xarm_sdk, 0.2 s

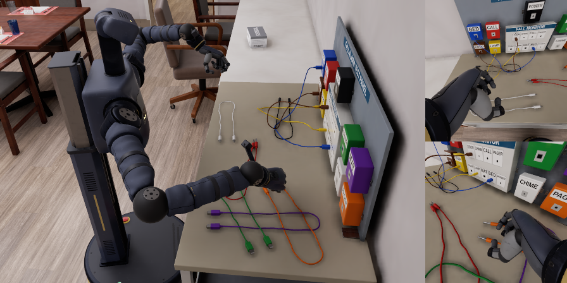R 538 -295 55, -8 53 -85, 99 14 -1, 14, tips 18 26 107, 18 67 108, 6 43 75, -10 40 67, -21 39 59. L 438 247 223, 3 -50 -87, -100 -7 1, 14, tips 17 -26 107, 18 -68 108, 6 -44 74, -10 -40 66, -21 -39 59. Base. Camera 266 -1288 941, 7 82 -57, 99 -12 -4
right.set_servo_cartesian([538.4, -295.2, 55.0, -179.5, -32.2, 98.0])
right.set_gripper_position(127)
right.move_thumb(17.5, 26.1, 106.6)
right.move_index(17.6, 67.4, 107.8)
right.move_middle(6.1, 43.4, 74.5)
right.move_ring(-9.9, 40.0, 66.6)
right.move_little(-21.3, 39.0, 59.2)
left.set_servo_cartesian([438.4, 247.0, 223.2, 179.6, -30.0, -85.5])
left.set_gripper_position(128)
left.move_thumb(17.5, -26.2, 106.6)
left.move_index(17.7, -67.6, 107.9)
left.move_middle(6.5, -43.6, 74.4)
left.move_ring(-10.0, -40.0, 65.9)
left.move_little(-21.2, -39.1, 59.5)
base.move(0.0, 0.0, 0.0)

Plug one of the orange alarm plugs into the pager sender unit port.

right.set_servo_cartesian([538.4, -295.3, 41.3, -179.7, -31.9, 97.9])
right.set_gripper_position(128)
right.move_thumb(17.5, 25.9, 106.7)
right.move_index(17.6, 67.5, 107.9)
right.move_middle(6.1, 43.5, 74.7)
right.move_ring(-9.9, 40.1, 66.8)
right.move_little(-21.1, 39.0, 59.0)
left.set_servo_cartesian([437.7, 247.3, 223.3, 179.7, -30.1, -85.6])
left.set_gripper_position(129)
left.move_thumb(17.4, -26.0, 106.6)
left.move_middle(6.5, -43.7, 74.5)
left.move_ring(-10.2, -40.0, 66.0)
left.move_little(-21.0, -39.0, 59.5)
